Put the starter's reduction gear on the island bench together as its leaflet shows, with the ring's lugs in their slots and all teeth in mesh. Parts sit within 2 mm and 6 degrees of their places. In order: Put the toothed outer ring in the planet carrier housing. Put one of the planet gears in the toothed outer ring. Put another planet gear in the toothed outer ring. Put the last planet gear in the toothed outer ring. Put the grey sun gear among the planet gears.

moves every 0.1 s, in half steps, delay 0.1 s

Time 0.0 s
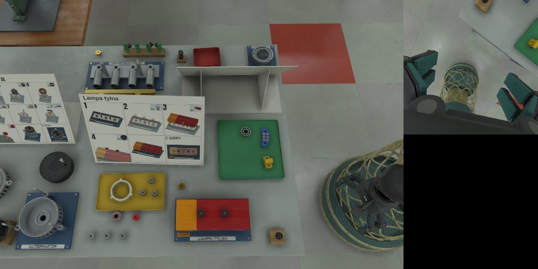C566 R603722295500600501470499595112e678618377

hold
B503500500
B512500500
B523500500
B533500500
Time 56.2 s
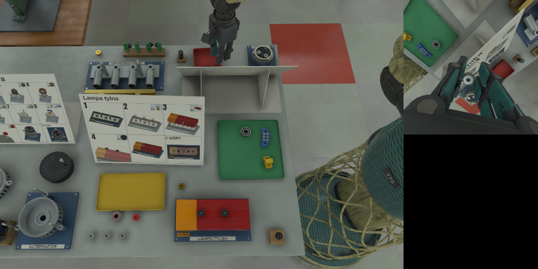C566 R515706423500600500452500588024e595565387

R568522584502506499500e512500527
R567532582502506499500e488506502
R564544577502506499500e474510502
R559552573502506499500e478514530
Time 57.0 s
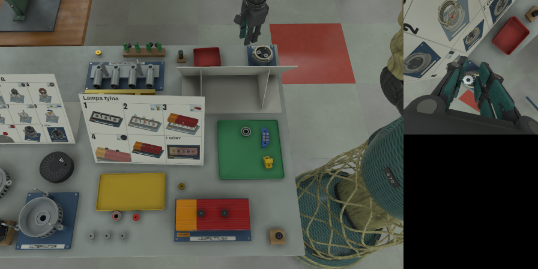C566 R540726453500600499460501592024e592570407

R555572561502506499500
R554572564502506499500
R554572562503506501500
R553574560503506501500
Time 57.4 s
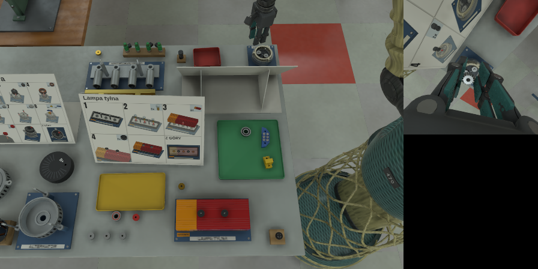C566 R554744469500600500465500594024e590578425

R549580553502506499500
R540586545502506499500
R524576528
R509558513
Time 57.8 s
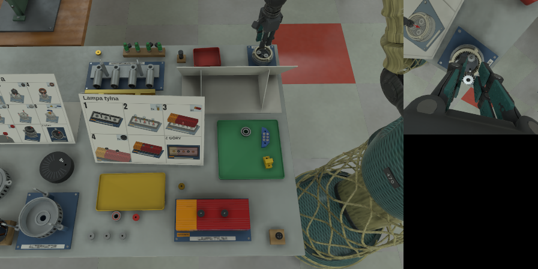C566 R561760476500600499468501595024e586589443

R504534503
R503514496
R502502495
hold
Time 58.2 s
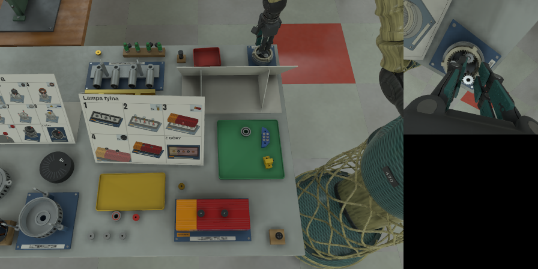C566 R561765477500600500468500595024e584593445

hold
hold
hold
hold
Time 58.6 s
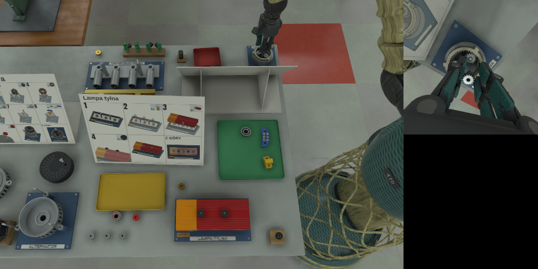C566 R561765477500600500468500595024e584593446

R501502502
R500500500
hold
hold
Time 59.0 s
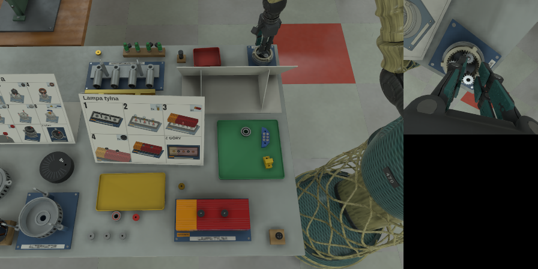C566 R561766477500600500468500595024e584593446

hold
hold
R502506499
R503512496
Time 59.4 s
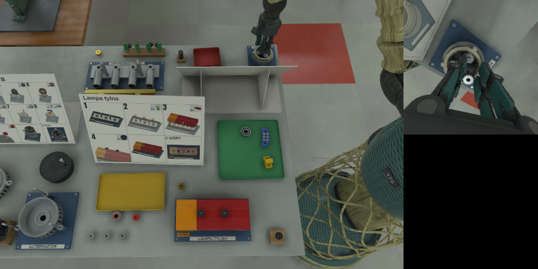C566 R561766477500600500468500595024e584594447

R501514497
R500512500
R500512500
R500512500
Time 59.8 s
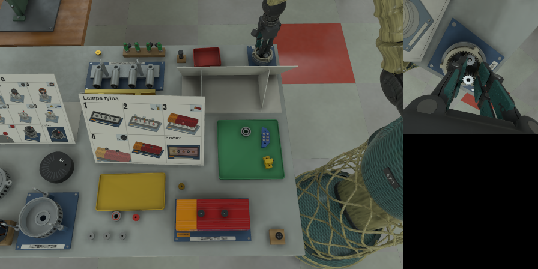C566 R561769477500600500468500595024e582596448

hold
hold
R500500500500502500514
R500500500500502500505
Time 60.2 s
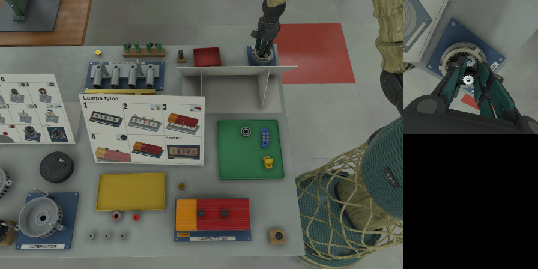C566 R561770477500600500469500595037e582597449

hold
hold
hold
hold
R478486498
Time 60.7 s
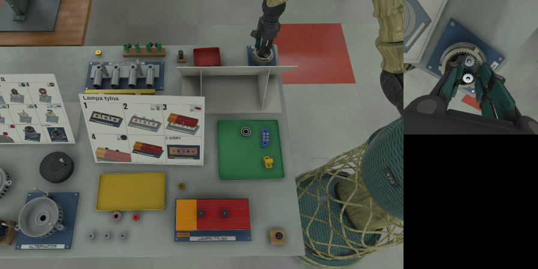C566 R561770477500600500469500595029e582597449

R452474496500504500511
R425476495500506500500e460496458
R408488493500508500500
R398496496500508500500
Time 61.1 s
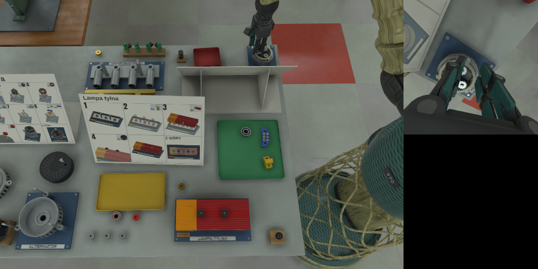C566 R546766476501600500473500596029e574596441

R399498497500508500500
R401498496501508502500
R399496493499510503500
R399496493499510503500
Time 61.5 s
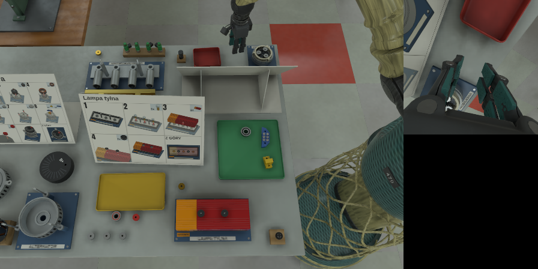C566 R527766476501600500478500598040e562602433

R400496495501508502500
R400498495501508502500e449532464
R400498495499508503500e450534466
R399496493499508503500e453538471
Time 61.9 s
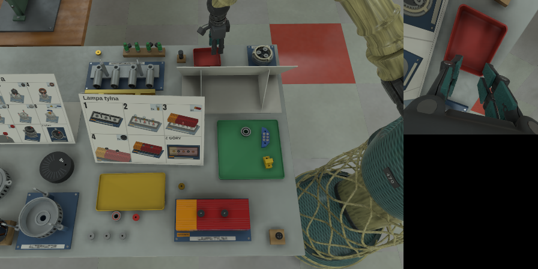C566 R504766475501600500485500599040e550609425

R400496495500508500500e457540475
R401496496500508500500e458542477
R402498495501508502500e458544477
R418498496501508502500e467538481
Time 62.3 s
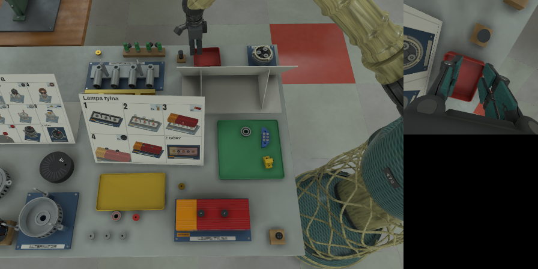C566 R482765474501600500491500600040e540618420

R441498495499506503500e477530487
R470496498e488516495
Re497504499
R502498499501500502500
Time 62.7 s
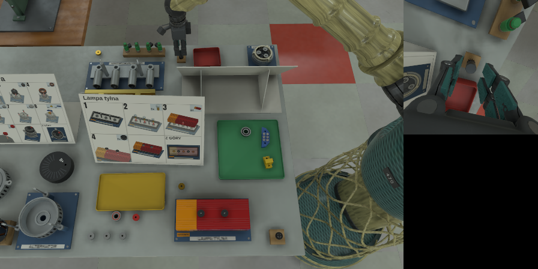C566 R471765473501600500495500600040e537623417

R502498499
hold
hold
R504496498
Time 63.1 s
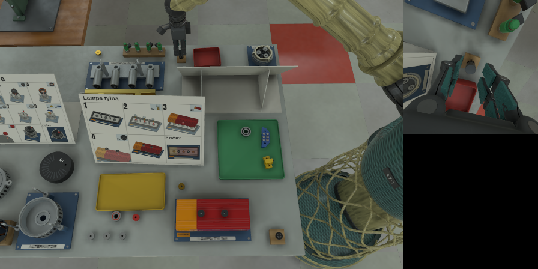C566 R471765473500600500495500600040e537623417

R503494496
hold
hold
hold
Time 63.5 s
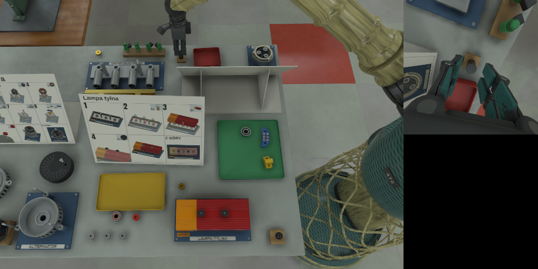C566 R471765473500600500495500600040e537622417

R491514500
R483528498
R486534499
R494528501
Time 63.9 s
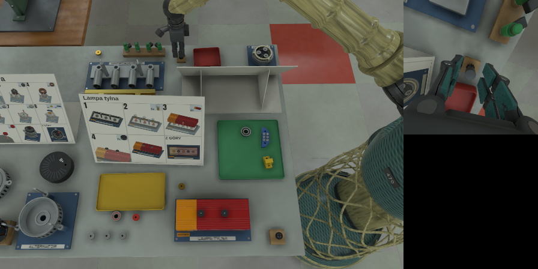C566 R468770473500600500495500600040e535627418

R500514500
hold
hold
hold
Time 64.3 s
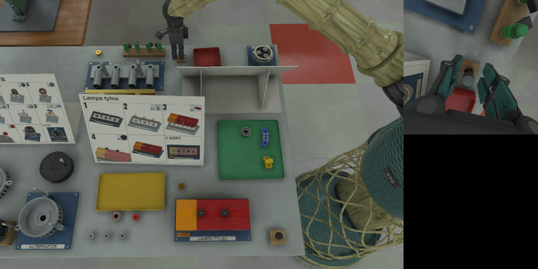C566 R468772473500600500495500600040e534629418

hold
hold
R501498497500500500473
R501498497
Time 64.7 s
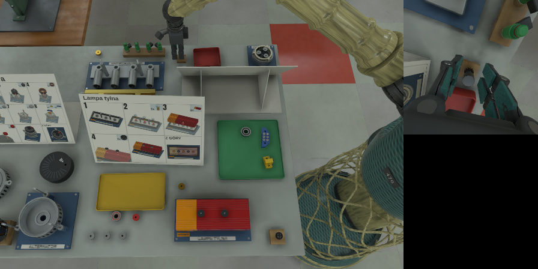C566 R468772473500600500495500600036e534629418

hold
hold
hold
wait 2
R502498499500500500490
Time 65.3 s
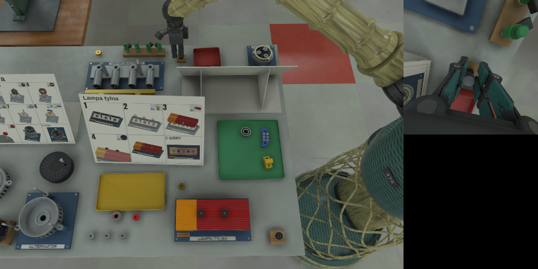C566 R468772473500600500495500600021e534629418

hold
hold
hold
hold
R501472497
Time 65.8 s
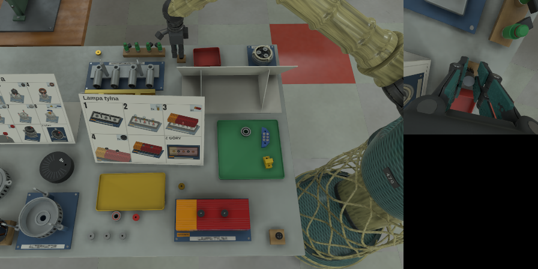C566 R468772473500600500495500600021e534629419

R506446499
R529434498
R558438498
R580460498502502499500
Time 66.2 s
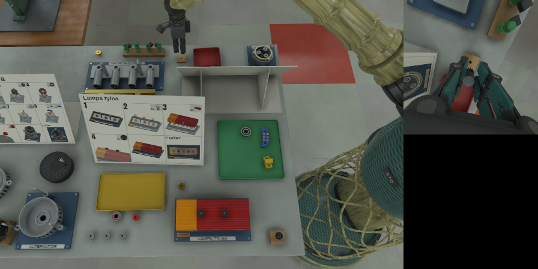C566 R476759473499600500495500600021e541617417

R597484498
R602498500
R601502503
R603500502499502498500
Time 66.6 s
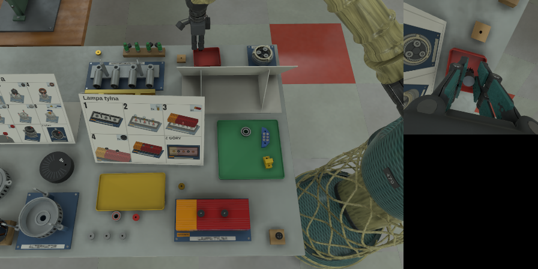C566 R498759473500600500496500600021e550606421

R603498497e541464517
R603498497e540466515
R604500499
R602502500
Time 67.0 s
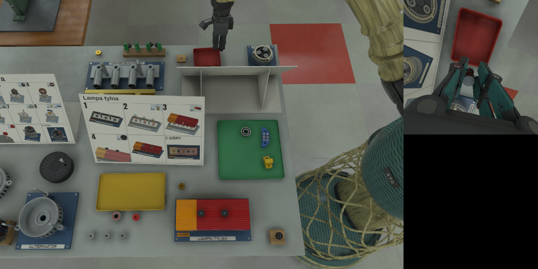C566 R518759473500600500496500600021e560598426

R602502500
R602500500502502499500
R602498500
R602498500499502498500
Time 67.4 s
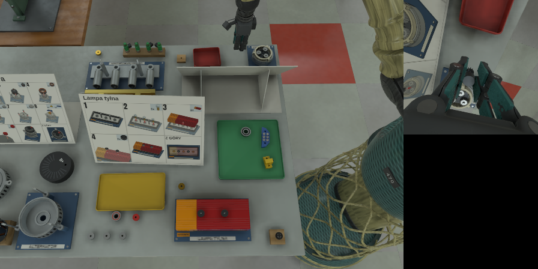C566 R543759473499600500497500600021e572592432

R598500500
R580502501
R556500499
R533500498
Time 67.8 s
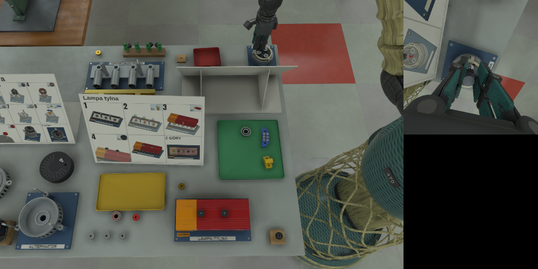C566 R558759473500600500498500600021e582589438

R515498499
hold
hold
hold
hold
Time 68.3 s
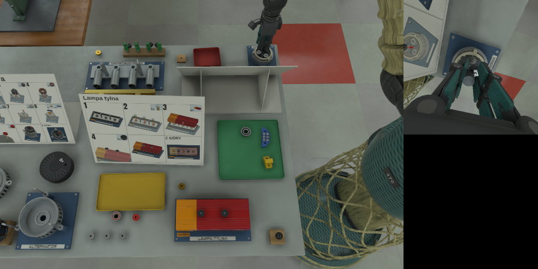C566 R559759474500600500498500600021e583588438

hold
R499500498
hold
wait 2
R502508499
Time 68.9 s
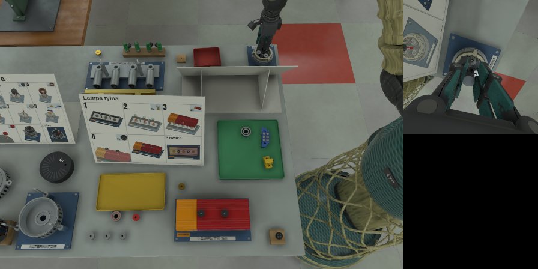C566 R559759473500600500498500600021e582588438

R500518500
R500518500
R500514500
R502512499
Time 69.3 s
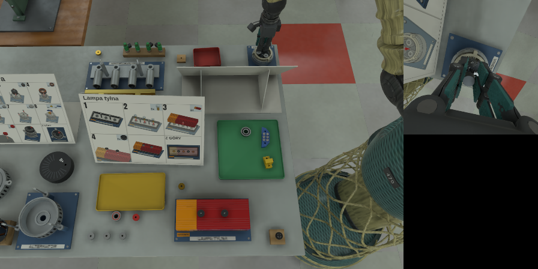C566 R559763474500600500498500600021e581591441

R501510497
R499510498
R500510500
R500506500
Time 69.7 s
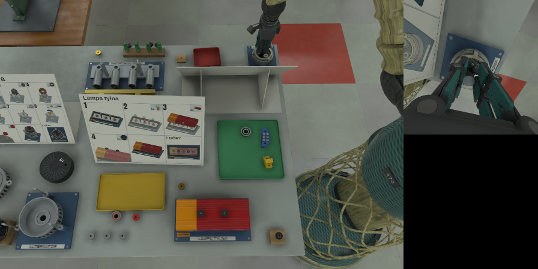C566 R559766474500600500498500600021e580593443

hold
hold
R501500497500500500519
hold
